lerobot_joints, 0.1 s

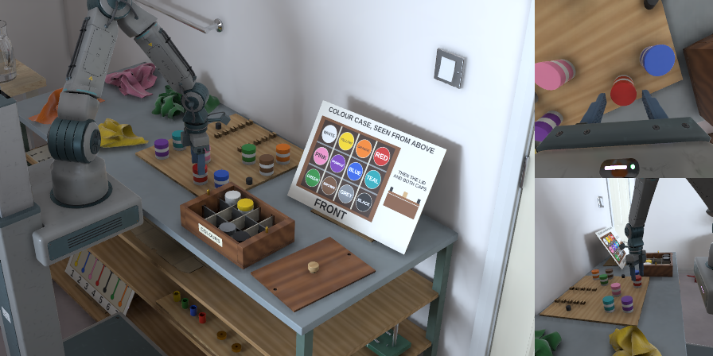R joints -38 39 -46 129 54 34 -28, 441 -8 850, 0 0 -100, -37 -93 0, 62. Torso joints 522. Base. Camera -776 -1735 2108, 56 64 -53, 76 -65 0
{"j1.pos": -37.6, "j2.pos": 38.8, "j3.pos": -46.1, "j4.pos": 129.2, "j5.pos": 53.5, "j6.pos": 34.0, "j7.pos": -28.1, "grip.pos": 56, "t1.pos": 521.6, "forward.pos": 0.0, "left.pos": 0.0, "turn_left.pos": 0.0}

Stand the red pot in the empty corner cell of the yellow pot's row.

{"j1.pos": -37.2, "j2.pos": 39.0, "j3.pos": -45.4, "j4.pos": 129.3, "j5.pos": 54.0, "j6.pos": 33.6, "j7.pos": -28.5, "grip.pos": 56, "t1.pos": 521.6, "forward.pos": 0.0, "left.pos": 0.0, "turn_left.pos": 0.0}
